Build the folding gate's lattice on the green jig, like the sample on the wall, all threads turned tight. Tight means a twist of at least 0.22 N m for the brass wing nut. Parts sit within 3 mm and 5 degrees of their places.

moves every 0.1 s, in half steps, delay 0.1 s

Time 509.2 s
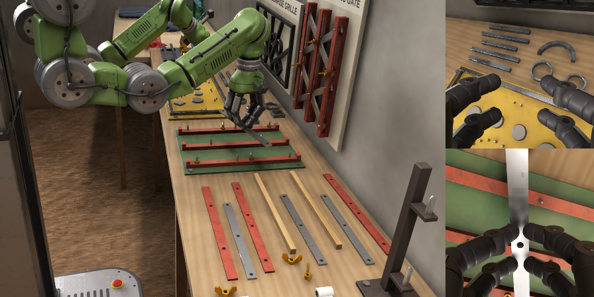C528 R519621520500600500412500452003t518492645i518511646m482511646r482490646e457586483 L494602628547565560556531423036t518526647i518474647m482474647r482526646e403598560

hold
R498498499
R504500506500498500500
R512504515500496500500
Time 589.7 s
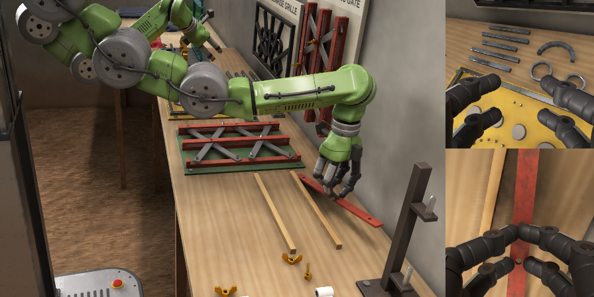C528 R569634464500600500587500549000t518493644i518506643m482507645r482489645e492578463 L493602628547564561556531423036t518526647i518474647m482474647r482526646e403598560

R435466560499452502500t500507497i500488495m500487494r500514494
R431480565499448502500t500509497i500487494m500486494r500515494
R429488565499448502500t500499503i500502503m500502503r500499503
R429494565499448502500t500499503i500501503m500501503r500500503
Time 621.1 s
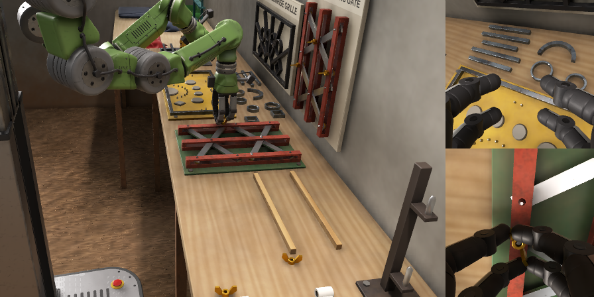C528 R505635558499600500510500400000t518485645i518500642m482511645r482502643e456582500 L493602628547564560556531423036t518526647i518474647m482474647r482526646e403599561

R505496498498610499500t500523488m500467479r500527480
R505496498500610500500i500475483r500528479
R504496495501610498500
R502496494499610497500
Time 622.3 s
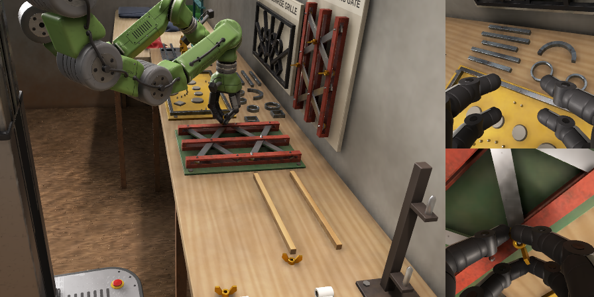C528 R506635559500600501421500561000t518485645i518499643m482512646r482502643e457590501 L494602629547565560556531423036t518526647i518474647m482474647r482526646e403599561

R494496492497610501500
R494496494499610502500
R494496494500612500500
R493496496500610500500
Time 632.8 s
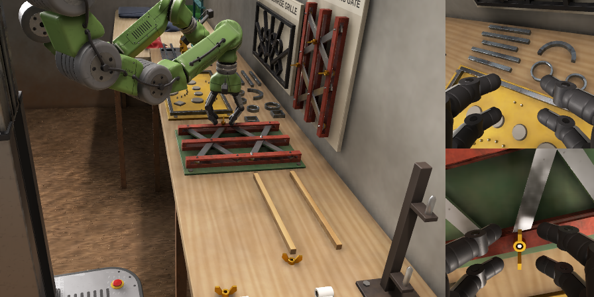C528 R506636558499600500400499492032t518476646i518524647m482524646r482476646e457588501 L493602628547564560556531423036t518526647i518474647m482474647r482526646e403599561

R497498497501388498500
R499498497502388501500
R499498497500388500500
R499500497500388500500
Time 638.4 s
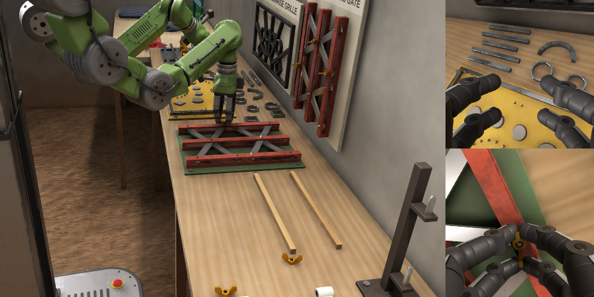C528 R506636558500600500524500597000t518492646i518505646m482508647r482495646e457592501 L494602629547564560556531423036t518526647i518474647m482474647r482526646e403599561

Ri500464473r500532477
hold
hold
hold
R495496496500504500500
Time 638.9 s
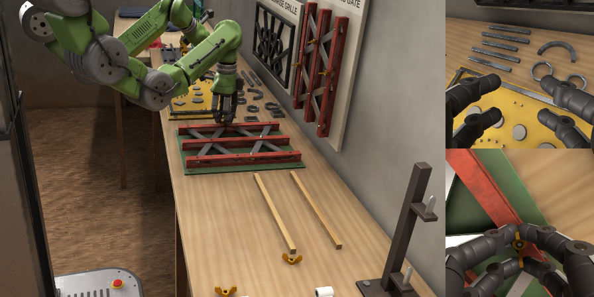C528 R506636558500600500536500593000t518492646i518505646m482508647r482495646e457593501 L493602628547564560556531423036t518526647i518474647m482474647r482526646e403599561

R495496496500522500500
R495496496500544500500
R495496496500556500500
R495496496500558500500
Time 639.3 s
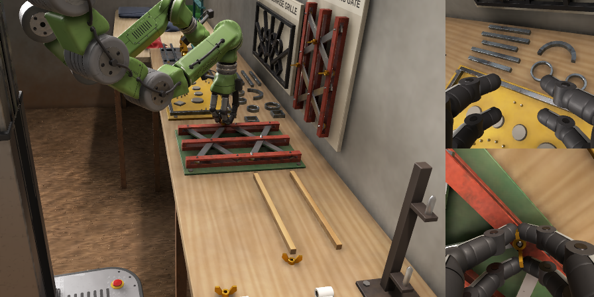C528 R506636558500600500554500584000t518492646i518505646m482508647r482495645e457593501 L493602628547564560556531423036t518526647i518474647m482474647r482526646e403599561

R495496496500558500500
R495496496500556500500r500531479
R496496499500536500500
R496496499500516500500
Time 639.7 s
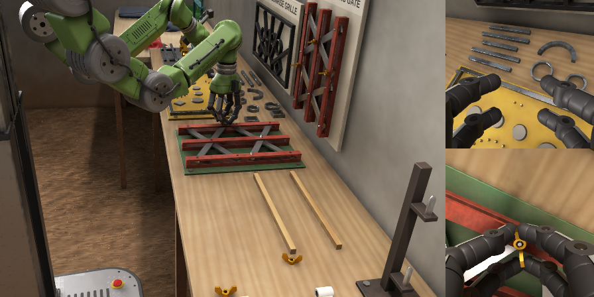C528 R506636558500600500582500557000t518491647i518504646m482509647r482496645e457594501 L493602628547564560556531423036t518526647i518474647m482474647r482526646e403599561

hold
hold
R496496499500518500500i500465474r500529480
R496496499500534500500
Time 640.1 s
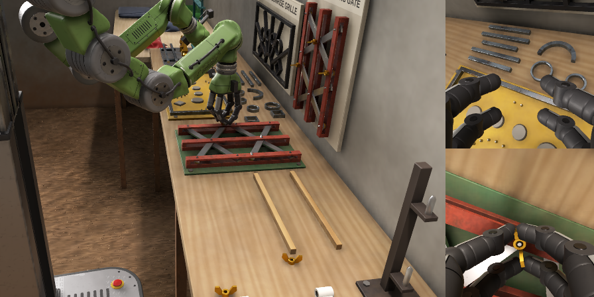C528 R506636558500600500583500556000t518491647i518504645m482509647r482496645e458594502 L493602628547564560556531423036t518526647i518474647m482474647r482526646e403599561

R496496499500542500500
R496496499500540500500
R496496499500528500500t501528484i500466475
hold
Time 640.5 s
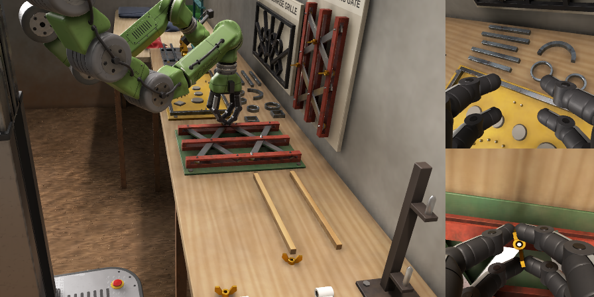C528 R506636558500600500595500531000t518490647i518503645m482510647r482497645e458594502 L493602628547564560556531423036t518526647i518474647m482474647r482526646e403599561

Rr499527482
hold
Rt501522488i500474483m500469482r500521487
R496496499500500500500t500508497i500490496m500488496r500508497
R496496499500498500500t500499500i500501500m500500501r500499500
R496498499500496500500t500499500m500501500
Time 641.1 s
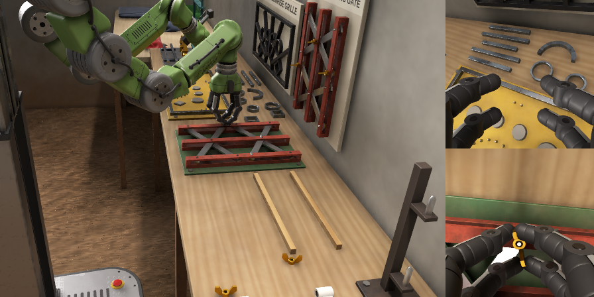C528 R506635558500600500595500532000t518488647i518504646m482511648r482496646e458594502 L493602628547564560556531423036t518526647i518474647m482474647r482526646e403599561

R497498497t500499499i500501499m500501499r500499499
R498490495503498499500t500498499i500501499m500501499r500498499
R499480489503498497500t500495500i500507500m500504499r500492500
R503468473505494491500t501490500i500516500m500510499r500486501
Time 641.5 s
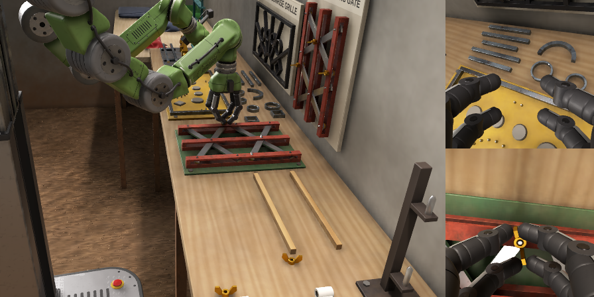C528 R506634558501600501594499533004t518486647i518506646m482513648r482494645e457594501 L493602628547564560556531423036t518526647i518474647m482474647r482526646e403599561

R507460454506490483500t501492500i500516500m500509499r500486501
R511458430510484472500t500496500i500510501r500490501
R516464410510480463500t500499500m500502500
R519476394508478456500
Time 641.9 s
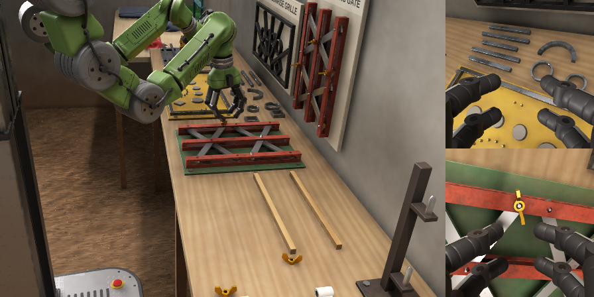C528 R508627548515599507590483541028t518478647i518522646m482522646r482480646e453598494 L493602628547564560556531423036t518526647i518474647m482474647r482526646e403599561

R522484387503476453500
R522490385495476452500
R524494386488478454500
R523496388480482459500
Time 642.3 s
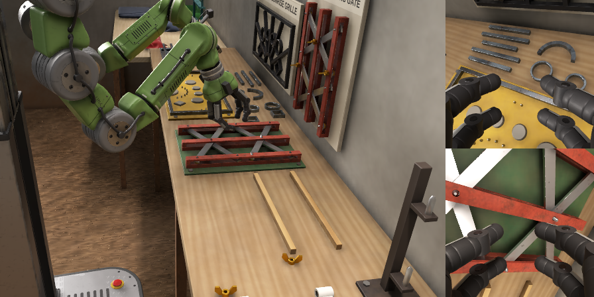C528 R514623525544589513572456554028t518478647i518522647m482522647r482479646e439608476 L493602628547564560556531423036t518526647i518474647m482474647r482526646e404599561

R523498388474482464500
R523500388470484469500
R525500388466486476500
R525500388463488485500
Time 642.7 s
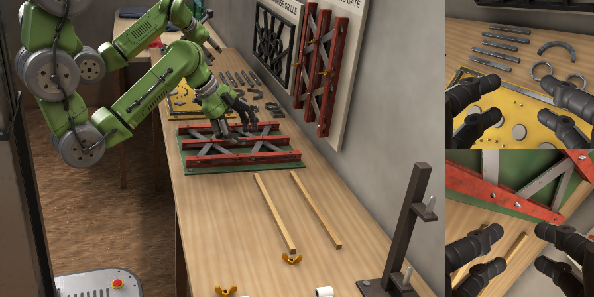C528 R520622499564577504551454572028t518478647i518522647m482522647r482478646e422611461 L493602628547564560556531423036t518526647i518474647m482474647r482526646e404599561

R527500389460488493500
R528500387461488502500
R528502387461488510500
R528502387464486519500
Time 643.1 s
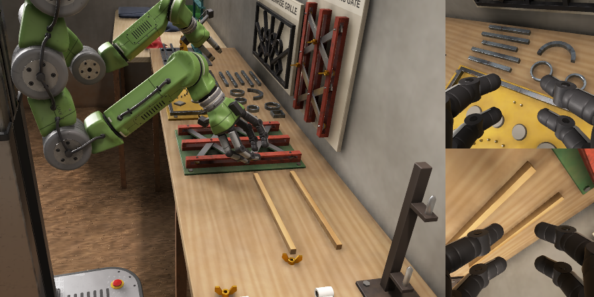C528 R525623476564576490544475586028t518478647i518522647m482522647r482478646e420611461 L493602628547564560556531423036t518526647i518474647m482474647r482526646e404599561

R530502388468486527500
R530502388474484533500
R530504386480484540500
R530506386487482544500
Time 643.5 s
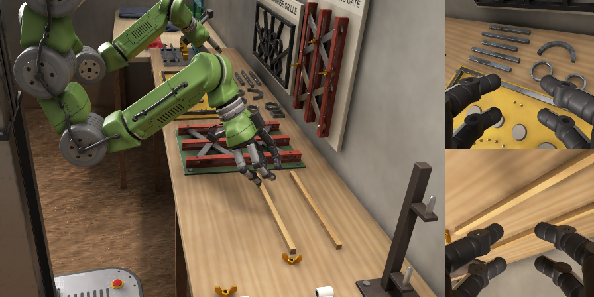C528 R531624453548586481536500593028t518478647i518522647m482522647r482478646e434609463 L493602628547564560556531423036t518526647i518474647m482474647r482526646e404599561

R532506386495480547500
R530510386503476547500
R529516389510476546500
R526528399514478541500
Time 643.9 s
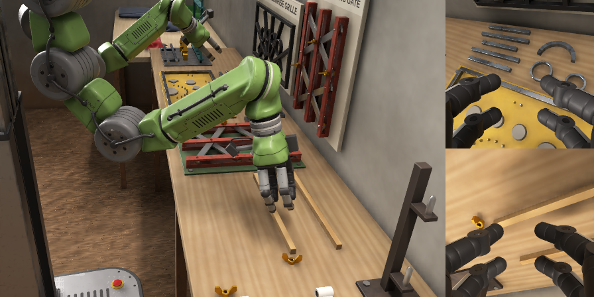C528 R537627430520597488518508598028t518478647i518522647m482522647r482478646e457600454 L493602628547564560556531423036t518526647i518474647m482474647r482526646e404599561

R521538412516480535500
R514546435512484525500
R508544456509488516500
R503536480504494508500
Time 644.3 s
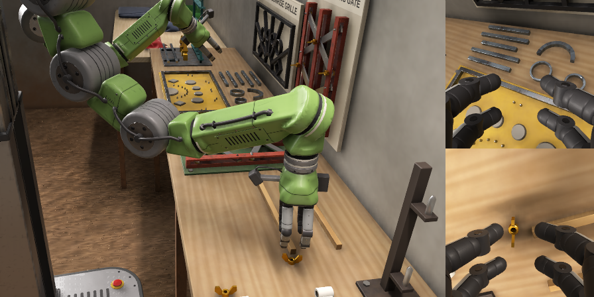C528 R540636416501600500506500600028t518478647i518522647m482522647r482478646e469592444 L494602628547564560556531423036t518526647i518474647m482474647r482526646e403599561

R500522494501498503500
R497510501
R497502501
hold
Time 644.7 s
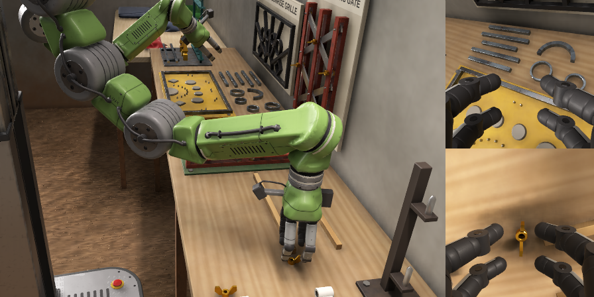C528 R540639415500600500505500600028t518478647i518522647m482522647r482478646e470592443 L493602628547564560556531423036t518526647i518474647m482474647r482526646e403599561

hold
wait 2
R497498503
hold
R497498503
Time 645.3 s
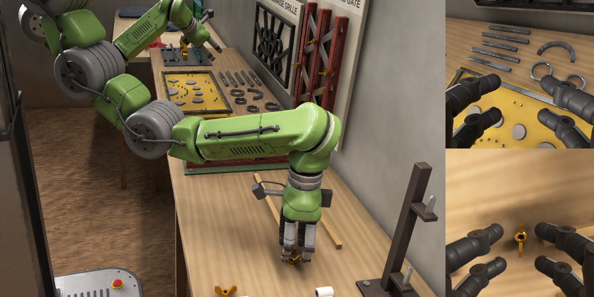C528 R540639415500600500505500600028t518478647i518522647m482522647r482478646e470592444 L493602628547564560556531423036t518526647i518474647m482474647r482526646e403599561

hold
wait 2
R499504502500506500500t500506500i500494500m500495500r500504500
R499512502500512500500
R497518501500512500500t500506500i500494500m500495500r500504500
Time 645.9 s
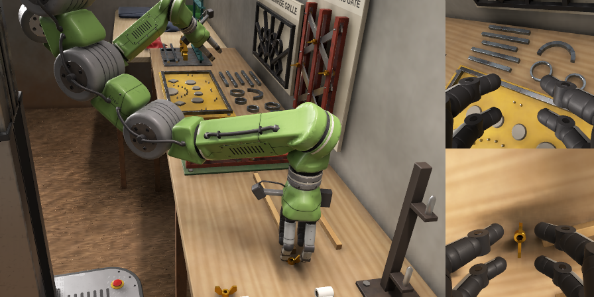C528 R540639415500600500507500600026t518479647i518521647m482522647r482479646e470592444 L493602628547564560556531423036t518526647i518474647m482474647r482526646e403599561

R498516499t500506500i500494500m500495500r500504500
R497512501t500505500i500494500m500495500r500504500
R497508501t500505500i500494500m500495500r500504500
R497504501500502500500t500505500i500494500m500495500r500504500
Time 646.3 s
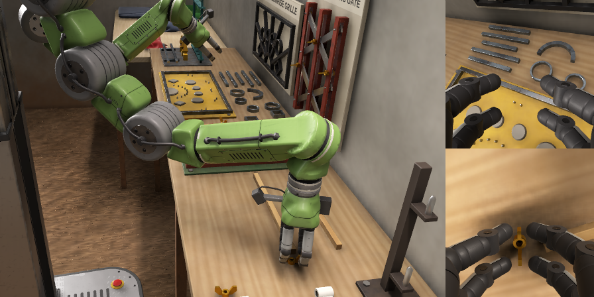C528 R540643415500600500512500599010t518487647i518513647m482515647r482484646e470593444 L493602628547564560556531423036t518526647i518474647m482474647r482526646e403599561

Rt500505500i500494500m500495500r500504501
Rt500505500i500494500m500495500r500505501
Rt500501500i500499499m500494500r500505500
Rt500500499m500495499r500507499
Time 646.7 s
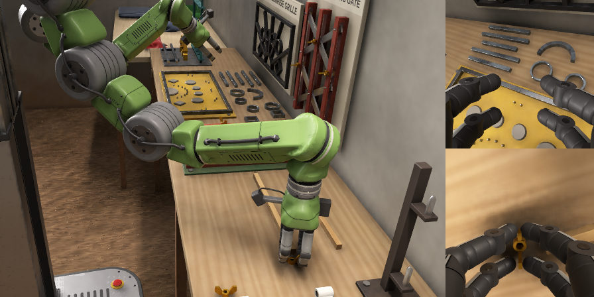C528 R540644415499600500513500599001t518492647i518509648m482509647r482489647e470593444 L493602628547564560556531423036t518526647i518474647m482474647r482526646e403599561

R497496501t500507497i500489496m500493497r500508497
R497488501499498497500t500518491i500474487m500480488r500522488
R498476506499496497500t500526485i500464477m500468478r500533478
R497460516500484500500t500528483i500462473m500465476r500535475
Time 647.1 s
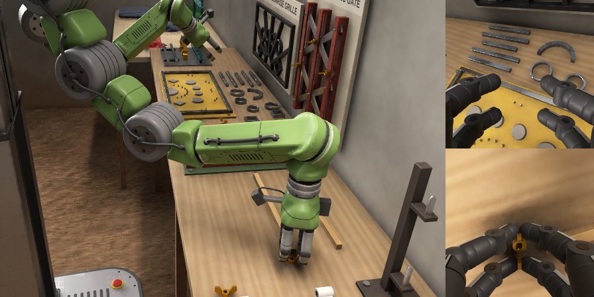C528 R540643415500600500512500599000t518493647i518507647m482506646r482492646e469593444 L494602628547564561556531423036t518526647i518474647m482474647r482526646e403599561

R496448530499470502500r500534476
R495442551500448500500m500466477r500534477
R494446572500430500500i500462473
R493456589500412500500
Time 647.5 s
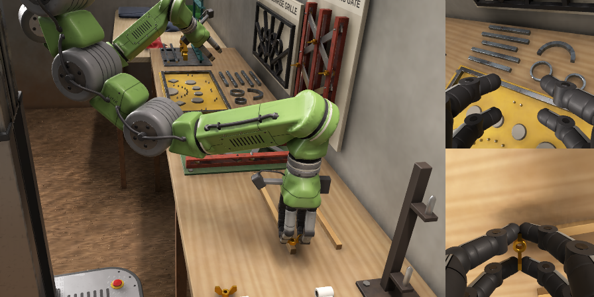C528 R540634421500600500492500600000t518494646i518507647m482506646r482493646e469591446 L493602628547564561556531423036t518526647i518474647m482474647r482526646e403599561

R492470599501400503500
R492480603501396503500
R492486603502394501500
R492492603502394501500
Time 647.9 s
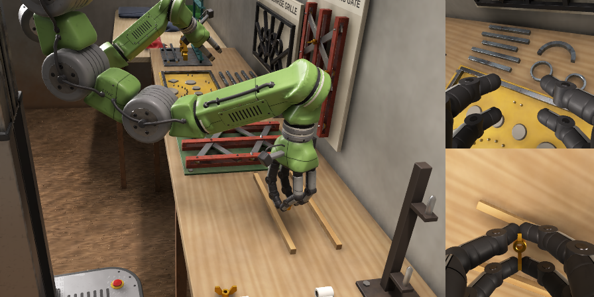C528 R539627443500600500426500567000t518494646i518507647m482506646r482493646e466587456 L493602628547564561556531423036t518526647i518474647m482474647r482526646e404599561

R492494603502394501500
R492494603500394500500
R492494603501394498500
R492496603502394501500
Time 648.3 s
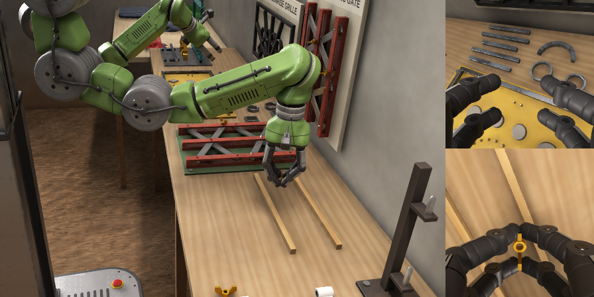C528 R538626461500600499400500507000t518494646i518507647m482506646r482493646e464585462 L493602628547564561556531423036t518526647i518474647m482474647r482526646e404599561

R493498601502396501500
R492500603502396501500
R492500603503396499500
R493498601503394499500
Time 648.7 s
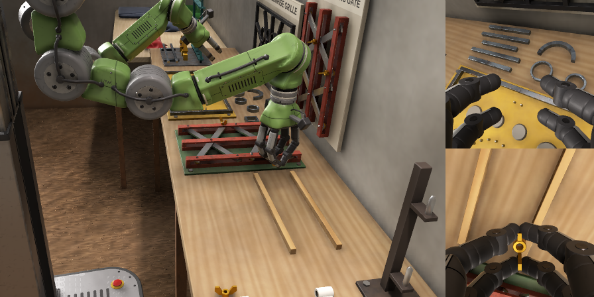C528 R537626485499600500428499430000t518494646i518507647m482506646r482493646e464581471 L493602628547564561556531423036t518526647i518474647m482474647r482526646e403599561

R493498601501394498500
R493500601500394500500
R493502601502396501500
R493502601502396501500
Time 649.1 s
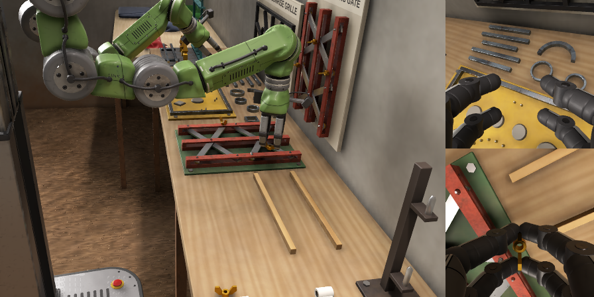C528 R536626506500600499495499400000t518494646i518507647m482506646r482493646e466577480 L493602628547564560556531423036t518526647i518474647m482474647r482526646e403599561

R493504601503396499500
R492508599503398499500
R492512592503404499500
R493514576502420501500
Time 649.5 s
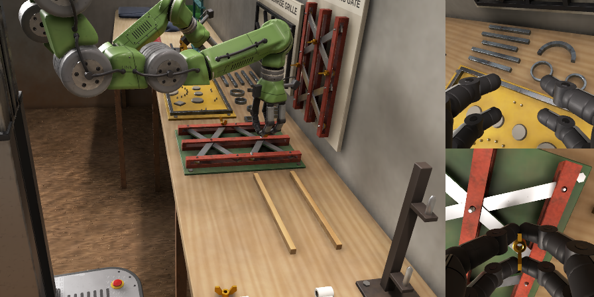C528 R535627525500600499556500417000t518494646i518507647m482506646r482493646e468574487 L493602628547564560556531423036t518526647i518474647m482474647r482526646e403599561

R495518558502440501500
R497516535503462499500
R499512516503480499500
R499504504503492499500
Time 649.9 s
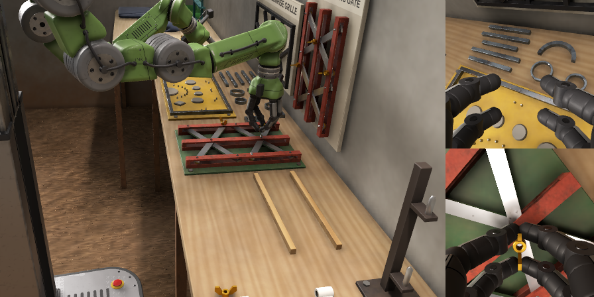C528 R534631538500600499587500451000t518494646i518507647m482506646r482493646e471571494 L493602628547564560556531423036t518526647i518474647m482474647r482526646e403599561

R498500499
hold
hold
hold
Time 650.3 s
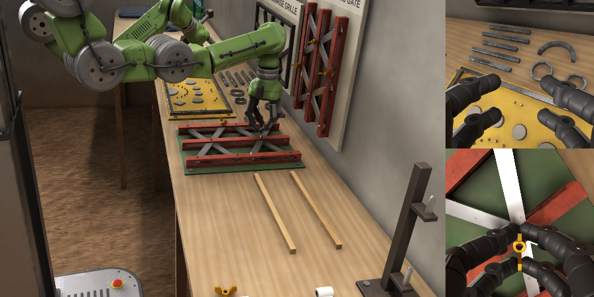C528 R534632539500600500589500454000t518494646i518507647m482506646r482493646e470572495 L493602628547564560556531423036t518526647i518474647m482474647r482526646e403599561

hold
R499498496
R500498494
Rr500533478
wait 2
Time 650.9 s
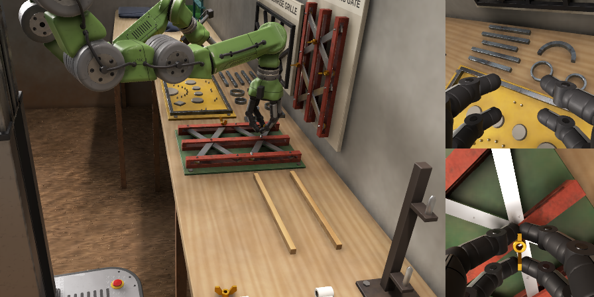C528 R534632538500600500589500454000t518494646i518507647m482506646r482493646e470572494 L493602628547564560556531423036t518526647i518474647m482474647r482526646e403599561

R500502500500492500500
R500504500500484500500
R498504499500482500500
R498504499500486500500
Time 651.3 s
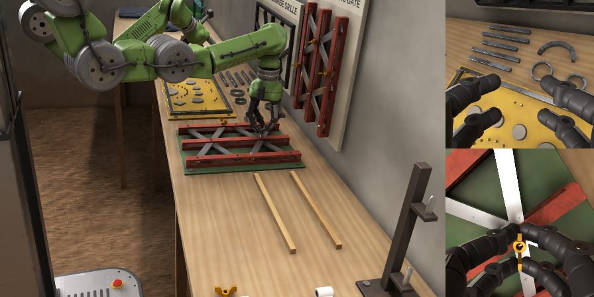C528 R535632538500600500591500459000t518494646i518507647m482506646r482493646e471572494 L493602628547564560556531423036t518526647i518474647m482474647r482526646e403599561

R498504499500492500500
R499506497
R497508497
R497508497
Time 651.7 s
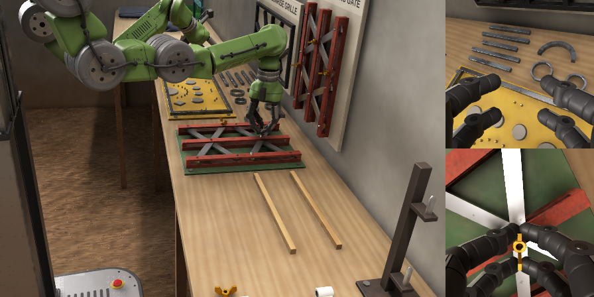C528 R535634538500600500594500465000t518494646i518507647m482506646r482493646e471572495 L493602628547564560556531423036t518526647i518474647m482474647r482526646e403599561

R499508497
R499508497500502500500
R501502498500516500500
R499500497500532500500
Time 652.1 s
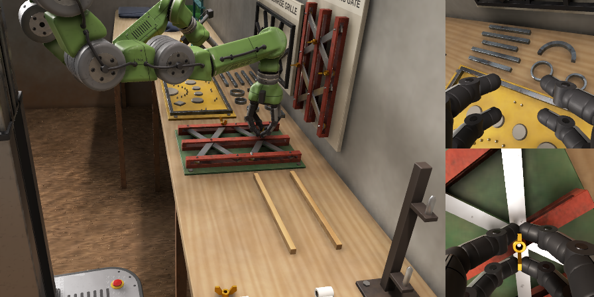C528 R535635539500600500593500464000t518494646i518507647m482506646r482493646e471573495 L493602628547564560556531423036t518526647i518474647m482474647r482526646e403599561

R499500497498554499500
R499500496498572499500
R499500496500592500500
R499500496501608498500
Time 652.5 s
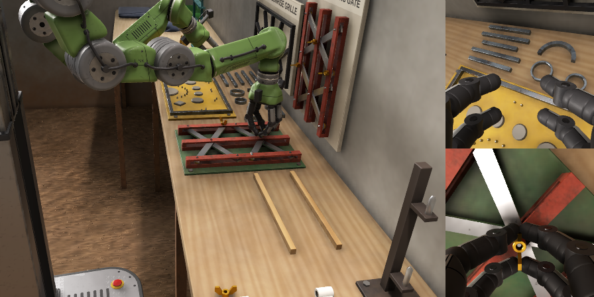C528 R535635539500600500576500435000t518494646i518507647m482506646r482493646e471574495 L493602628547564560556531423036t518526647i518474647m482474647r482526646e403599561

R499500496500614500500
R499500496500616500500
R499500496500618500500
R499500496498618499500
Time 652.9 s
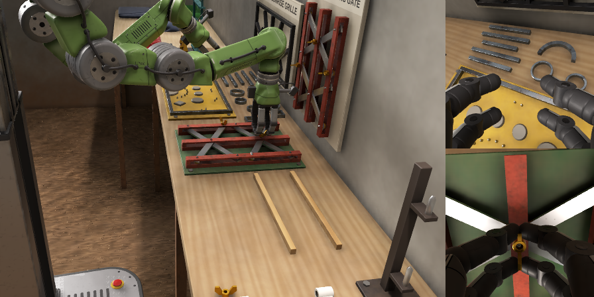C528 R535635538500600500508500400000t518494646i518507647m482506646r482493646e471577494 L493602628547564560556531423036t518526647i518474647m482474647r482526646e403599561

R499500497500616500500
R499500497500616500500
R498500495500618500500
R498500495500618500500
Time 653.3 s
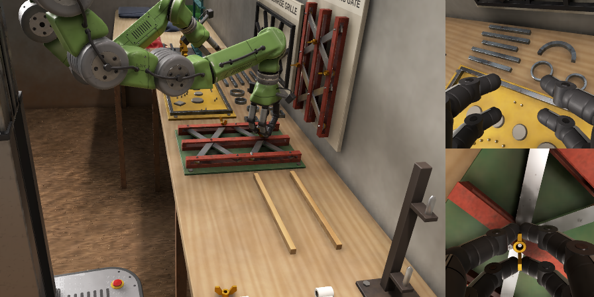C528 R534635538500600500432500427000t518494646i518507647m482506646r482493646e471580494 L493602628547564560556531423036t518526647i518474647m482474647r482526646e403599561

R499500497500616500500
R499500497500616500500
R497500497500618500500
R499500497500618500500
